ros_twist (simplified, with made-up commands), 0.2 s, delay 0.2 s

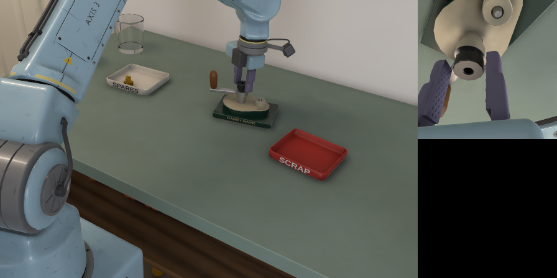R 651 -56 82, 0 0 -100, -50 -86 0, 38. Base. Camera -187 -410 527, 73 39 -55, 50 -86 6

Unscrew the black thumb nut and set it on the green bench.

twist: {linear: {x: -0.013, y: 0.011, z: -0.003}, angular: {x: 0.01, y: 0.00, z: -0.94}}
gripper: {position: 0.038}
cmd_vel: {linear: {x: 0.000, y: 0.000}, angular: {z: 0.00}}
